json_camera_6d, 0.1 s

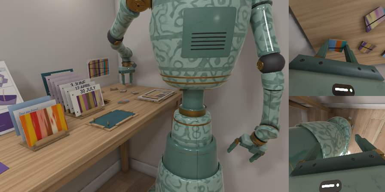R 487 298 979, -30 73 61, 92 40 -3, 110. L -126 -100 1430, 2 96 28, -84 17 -51, 49. Base. Camera 1139, -2 -96 -28
{"right": {"position": [0.487, 0.298, 0.979], "rotation": [0.263, -0.551, 0.792, 0.918, 0.396, -0.029], "gripper": 0.110}, "left": {"position": [-0.126, -0.100, 1.430], "rotation": [0.540, 0.229, -0.810, -0.841, 0.167, -0.514], "gripper": 0.049}, "base": [0.000, 0.000, 0.000]}

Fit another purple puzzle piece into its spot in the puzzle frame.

{"right": {"position": [0.487, 0.298, 0.979], "rotation": [0.263, -0.551, 0.792, 0.918, 0.395, -0.029], "gripper": 0.110}, "left": {"position": [-0.116, -0.118, 1.416], "rotation": [0.549, 0.300, -0.780, -0.836, 0.196, -0.513], "gripper": 0.044}, "base": [0.000, 0.000, 0.000]}
